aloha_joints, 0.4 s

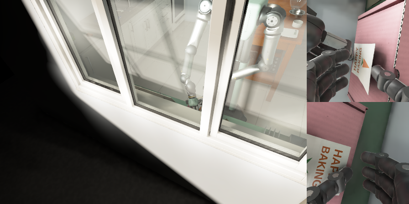R joints 26 8 -33 62 -42 -39 41, 600 -6 101, 30 42 -86, 79 40 47, 12, tips 0 -17 145, 23 13 146, 0 13 146, -23 14 147. L joints 3 12 -70 75 49 -10 36, 480 -14 113, 91 -22 -35, -38 -10 -92, 30, tips 0 28 146, 23 -20 146, 0 -20 147, -23 -21 147. Torso joints 898. Base. Camera 1530 461 1365, -49 -48 -72, -61 79 -11
[0.045, 0.213, -1.223, 1.314, 0.850, -0.180, 0.620, 0.24, 0.000, 0.028, 0.146, 0.023, -0.020, 0.146, 0.000, -0.020, 0.147, -0.023, -0.021, 0.147, 0.454, 0.147, -0.570, 1.075, -0.732, -0.688, 0.711, 0.10, 0.000, -0.017, 0.145, 0.023, 0.013, 0.146, 0.000, 0.013, 0.146, -0.023, 0.014, 0.147, 0.898, 0.000, 0.000, 0.000]

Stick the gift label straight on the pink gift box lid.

[-0.045, 0.179, -1.256, 1.271, 0.964, -0.155, 0.541, 0.18, 0.000, 0.020, 0.144, 0.023, -0.021, 0.147, 0.000, -0.020, 0.147, -0.023, -0.020, 0.146, 0.457, 0.145, -0.574, 1.056, -0.722, -0.676, 0.700, 0.15, 0.000, -0.023, 0.147, 0.023, 0.013, 0.146, 0.000, 0.013, 0.146, -0.023, 0.013, 0.146, 0.898, 0.000, 0.000, 0.000]
